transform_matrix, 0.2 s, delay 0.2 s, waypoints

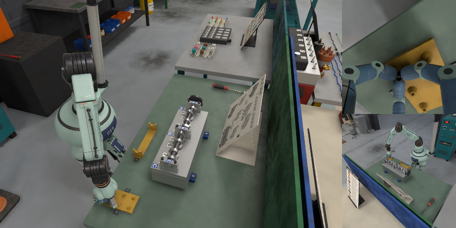R 284 -392 14, -1 0 -100, 87 49 -1, 8, tips 0 -12 132, 10 6 133, -10 6 133. Base. Camera 714 -770 945, -26 70 -66, 94 33 -2
matrix: -0.495 0.869 -0.009 0.284 0.869 0.495 0.001 -0.392 0.005 -0.007 -1.000 0.014; gripper: 0.008; thumb: 0.000 -0.012 0.132; index: 0.010 0.006 0.133; middle: -0.010 0.006 0.133
base: 0.000 0.000 0.000

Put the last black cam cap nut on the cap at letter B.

matrix: -0.495 0.869 -0.009 0.283 0.869 0.495 0.001 -0.392 0.005 -0.007 -1.000 0.014; gripper: 0.000; thumb: 0.000 -0.011 0.131; index: 0.008 0.005 0.131; middle: -0.008 0.005 0.131
